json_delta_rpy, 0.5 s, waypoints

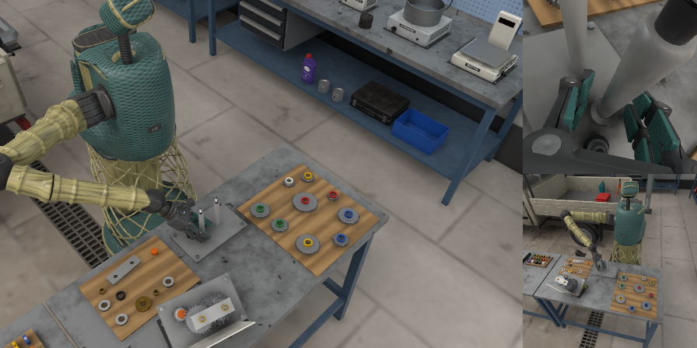R 696 -102 48, 45 55 -70, 77 -64 0, 50. Base. Camera 1598 -658 1455, -51 47 -72, 64 77 5

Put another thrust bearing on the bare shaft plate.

{"arm": {"position": {"x": -25.9, "y": -53.9, "z": 31.8}, "rotation": {"roll": -0.3, "pitch": 0.2, "yaw": 0.0}}}
